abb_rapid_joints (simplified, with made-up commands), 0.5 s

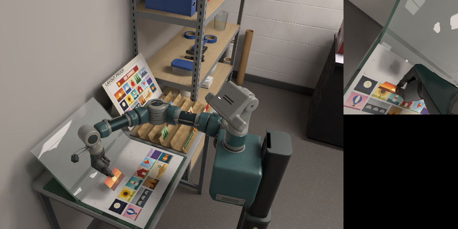R joints 87 13 -84 64 92 -103 69, 543 25 81, -72 12 -68, 64 -27 -72, 0, tips 15 40 124, 17 51 125, 7 44 67, -10 41 60, -22 40 55. Torso joints 658. Base. Camera 117 784 1084, 16 -77 -62, -97 -23 3
MoveAbsJ [87.2,12.7,-84.5,64.5,91.8,-103.3,68.7], v10, fine, tool0;
g_MoveTo 0.0;
Set_thumb [15.1,39.5,124.5];
Set_index [17.2,50.5,125.4];
Set_middle [6.6,43.7,67.2];
Set_ring [-10.0,41.1,60.0];
Set_little [-21.5,40.1,54.6];
Set_torso [657.8];
Set_base [0.0,0.0,0.0];

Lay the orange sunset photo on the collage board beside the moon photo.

MoveAbsJ [83.9,-1.7,-84.8,42.7,90.1,-101.8,60.9], v200, fine, tool0;
Set_thumb [15.9,47.0,122.7];
Set_index [18.0,44.6,123.4];
Set_middle [6.6,43.7,67.1];
Set_ring [-10.1,41.3,59.8];
Set_little [-21.2,40.1,54.5];
Set_base [-0.1,0.1,0.0];
